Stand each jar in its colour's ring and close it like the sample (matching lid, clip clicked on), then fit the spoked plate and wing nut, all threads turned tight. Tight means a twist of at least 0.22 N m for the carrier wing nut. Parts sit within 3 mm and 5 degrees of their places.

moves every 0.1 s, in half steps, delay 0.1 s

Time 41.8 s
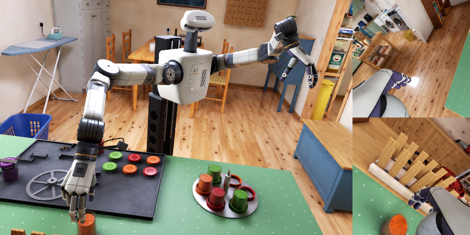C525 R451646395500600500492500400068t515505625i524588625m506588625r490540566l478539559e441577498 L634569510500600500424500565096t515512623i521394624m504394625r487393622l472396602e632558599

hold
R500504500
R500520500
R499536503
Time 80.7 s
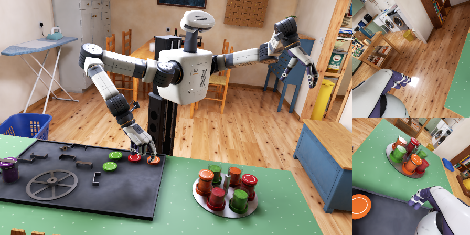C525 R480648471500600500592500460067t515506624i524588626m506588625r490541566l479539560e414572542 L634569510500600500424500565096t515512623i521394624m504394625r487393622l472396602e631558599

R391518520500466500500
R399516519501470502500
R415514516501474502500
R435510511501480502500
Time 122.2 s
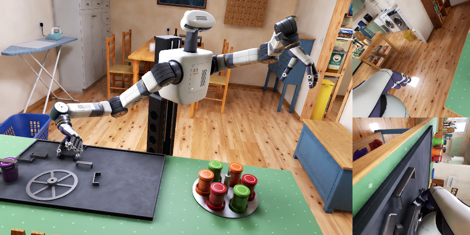C525 R401668489491564424599500488041t515508625i515584625m506544573r490540565l479539559e435646583 L634569510500600500424500565096t515512623i521394624m504394625r487393622l472396602e632558599

Rt502530495i503470494m500500497r500500497
Rm500500497r500500497l500500498
Rm500500497r500500497l500500498
hold
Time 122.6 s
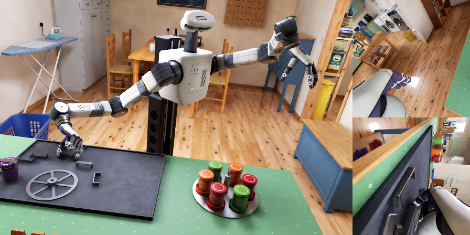C525 R401668490491564424599500488040t515509624i515583625m506544569r490540561l479540555e435646583 L634569510500600500424500565096t515512623i521394624m504394625r487393622l472396602e632558599

R502490499m500500497r500501497l500501498
R505464498502502499500
R522438490506508499500m500500497l500501498
R548426481514516498500
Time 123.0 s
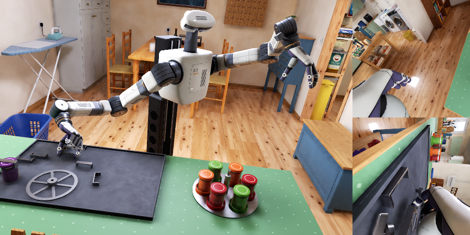C525 R402664489490565425599500487040t514509624i516583625m506544565r490541557l479541553e435645584 L634569510500600500424500565096t515512623i521394624m504394625r487393622l472396602e632558599

R571436473520524496500m500501498r499501499
R584456467521528493500
R586476466523530492500
R587486465522530490500t503530495r500502499l500501499
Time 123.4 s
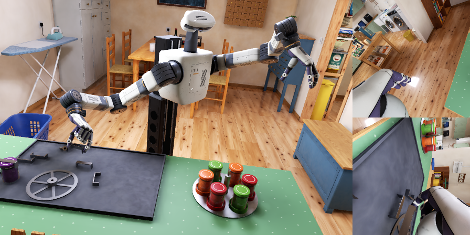C525 R418653483479577440595500467040t514509624i516583625m506545563r490542557l478541552e433643586 L634569510500600500424500565096t515512623i521394624m504394625r487393622l472396602e632558599

R587490465521530488500
R587490464521530488500
R585490464522530486500
R583492465521530484500
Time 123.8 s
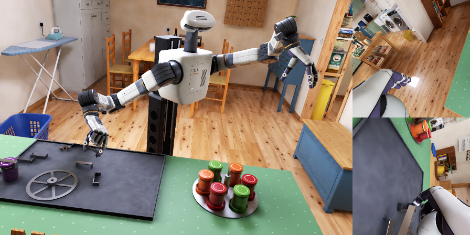C525 R436651477474587458585500448040t515509624i516583625m506545563r490543556l478542551e430641580 L634569510500600500424500565096t515512623i521394624m504394625r487393622l472396602e632558599

R585492464521530484500
R585490464519530483500e490504428
R584490467519530483500e496506423
R584492467518532481500e499504419
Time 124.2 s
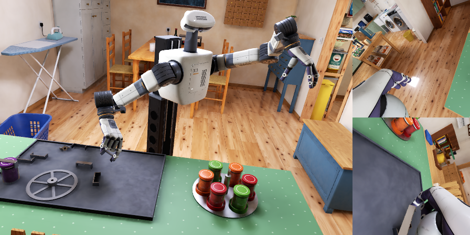C525 R451650471477594474574500433040t515509624i516583625m506545563r490543556l478542551e428641570 L634569510500600500424500565096t515512623i521394624m504394625r487393622l472396602e631558599

R583492465517532479500
R581492466515530480500
R583490465514530478500
R583492465513530479500
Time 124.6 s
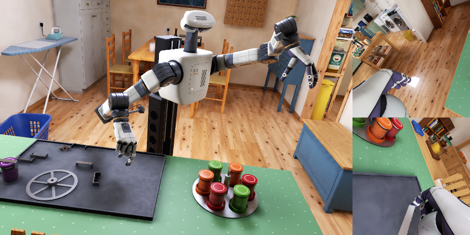C525 R469648465485598490558500419040t515509624i516583625m506545563r490543556l478542551e428641553 L634569510500600500424500565096t515512623i521394624m504394625r487393622l472396602e631558599

R581492466512530477500
R580492469512530477500
R582492468511530475500
R582492468508532474500
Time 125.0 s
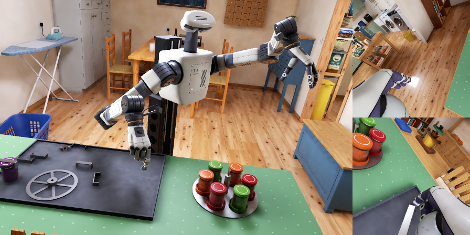C525 R488646458502600501537500407040t515509624i516583625m506545563r490543556l478542551e434641534 L634569510500600500424500565096t515512623i521394624m504394625r487393622l472396602e631558599

R580494469506532475500
R580494469505530476500
R580492469504530474500
R581492470504530474500
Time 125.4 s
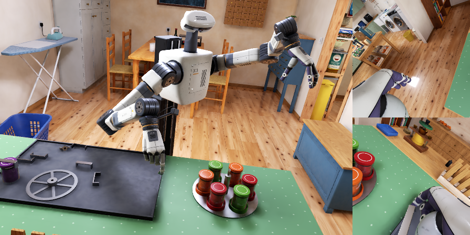C525 R504645453517598503518500402040t515509624i516583625m506545563r490543556l478542551e439641525 L634569510500600500424500565096t515512623i521394624m504394625r487393622l472396602e631558599

R581494470501530473500
R581494470499530474500
R581494470499530474500
R582494472498530475500e552508464
